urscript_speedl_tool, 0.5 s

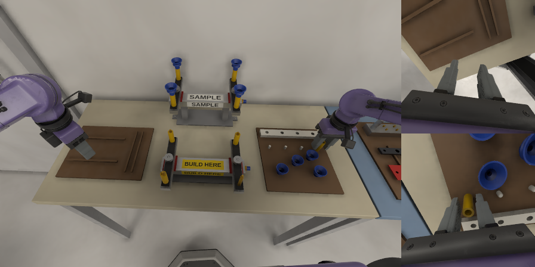R 442 576 388, 0 100 0, -100 0 4, 30. L -338 462 295, 0 100 0, 80 0 -60, 38. Base. Camera 1464, 0 79 61, 100 0 0

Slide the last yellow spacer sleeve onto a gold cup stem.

speedl(in_tool([0.001, 0.000, -0.008, 0.00, 0.00, 0.00]), a=5) # right
rq_move(255) # right
speedl(in_tool([0.000, 0.000, 0.000, 0.00, 0.00, 0.00]), a=5) # left
rq_move(153) # left
set_base([0.000, 0.000, 0.000])
